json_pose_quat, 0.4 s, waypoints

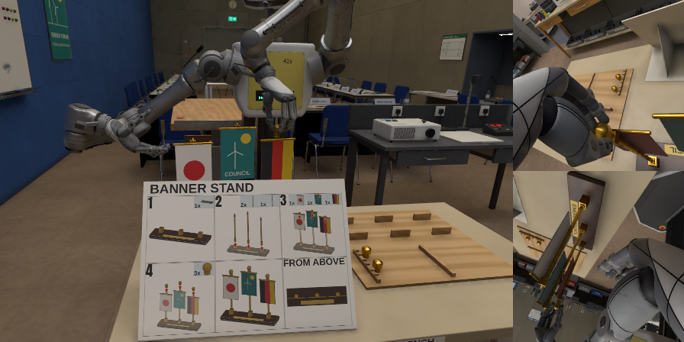R 407 -427 293, 23 91 33, -10 36 -93, 104, tips 9 -10 133, 25 112 135, 7 113 135, -11 113 131. L 470 -69 314, 0 0 -100, -76 -65 0, 18, tips 15 -32 134, 25 -66 135, 6 -65 135, -12 -61 131. Base. Camera 1481 -293 509, -94 15 -31, 15 99 2
{"right": {"position": [0.407, -0.427, 0.293], "rotation": [0.816, -0.564, 0.125, -0.023], "gripper": 0.104, "thumb": [0.009, -0.010, 0.133], "index": [0.025, 0.112, 0.135], "middle": [0.007, 0.113, 0.135], "ring": [-0.011, 0.113, 0.131]}, "left": {"position": [0.470, -0.069, 0.314], "rotation": [0.001, -0.909, 0.417, 0.001], "gripper": 0.018, "thumb": [0.015, -0.032, 0.134], "index": [0.025, -0.066, 0.135], "middle": [0.006, -0.065, 0.135], "ring": [-0.012, -0.061, 0.131]}, "base": [0.000, 0.000, 0.000]}

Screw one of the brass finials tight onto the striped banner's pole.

{"left": {"position": [0.469, -0.070, 0.314], "rotation": [0.001, -0.931, 0.364, 0.003], "gripper": 0.022, "thumb": [0.015, -0.029, 0.134], "index": [0.025, -0.068, 0.135], "middle": [0.006, -0.068, 0.135], "ring": [-0.012, -0.063, 0.131]}}
